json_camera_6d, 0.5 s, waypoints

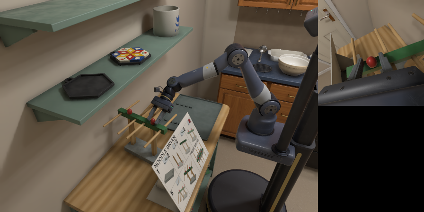R -31 73 1159, -51 84 -17, -76 -36 54, 42. Base. Camera 1865, -2 -81 -58
{"arm": {"position": [-0.031, 0.073, 1.159], "rotation": [-0.393, -0.405, -0.825, -0.764, -0.355, 0.538], "gripper": 0.042}, "base": [0.000, 0.000, 0.000]}

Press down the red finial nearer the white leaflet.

{"arm": {"position": [-0.031, 0.076, 1.161], "rotation": [-0.398, -0.402, -0.824, -0.765, -0.350, 0.540], "gripper": 0.015}, "base": [0.000, 0.000, 0.000]}
